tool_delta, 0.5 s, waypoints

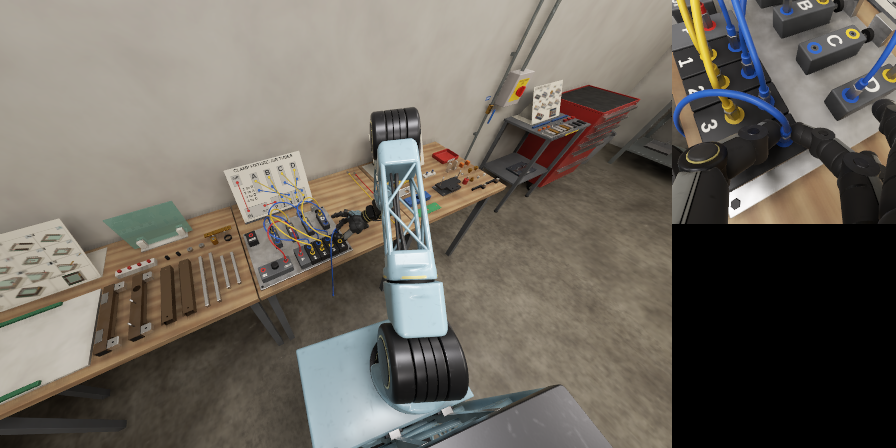R 8 897 731, -71 70 5, 4 -3 100, 6, tips 0 -15 175, 30 94 176, 0 15 177, -30 94 176. Base. Head -17 49. Camera 1834, 0 75 66, 100 0 0

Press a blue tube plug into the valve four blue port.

R501500501500500500511t500492500i500504498m500506500r500504498 B500500500 E501500
